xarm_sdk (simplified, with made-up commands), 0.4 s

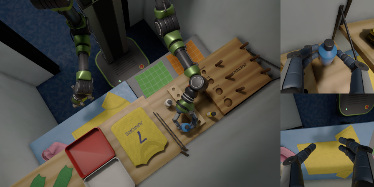R 320 -420 202, 0 0 -100, 0 100 0, 60, tips 0 -39 145, 12 38 146, -12 38 146. L 779 -33 395, 75 -36 -56, -44 -90 0, 42, tips 0 31 145, 12 -28 147, -12 -28 147. Base. Camera 664 -231 1376, -16 10 -98, 57 82 0
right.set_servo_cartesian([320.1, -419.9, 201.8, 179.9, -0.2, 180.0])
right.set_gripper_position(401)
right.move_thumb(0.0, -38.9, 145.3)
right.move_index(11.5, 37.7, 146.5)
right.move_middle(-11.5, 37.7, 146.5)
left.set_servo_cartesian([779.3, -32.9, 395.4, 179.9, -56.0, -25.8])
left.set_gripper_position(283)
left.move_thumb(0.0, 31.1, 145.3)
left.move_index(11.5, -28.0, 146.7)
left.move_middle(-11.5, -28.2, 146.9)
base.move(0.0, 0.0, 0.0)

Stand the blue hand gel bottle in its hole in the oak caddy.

right.set_servo_cartesian([320.1, -420.0, 201.7, 180.0, -0.2, 180.0])
right.set_gripper_position(404)
right.move_thumb(0.0, -39.1, 145.4)
right.move_index(11.5, 37.5, 146.6)
right.move_middle(-11.5, 37.5, 146.6)
left.set_servo_cartesian([779.2, -33.1, 395.5, 179.9, -55.9, -25.8])
left.set_gripper_position(168)
left.move_thumb(0.0, 13.3, 140.3)
left.move_index(11.5, -16.6, 143.7)
left.move_middle(-11.5, -15.3, 143.6)
base.move(-0.1, 0.0, 0.0)
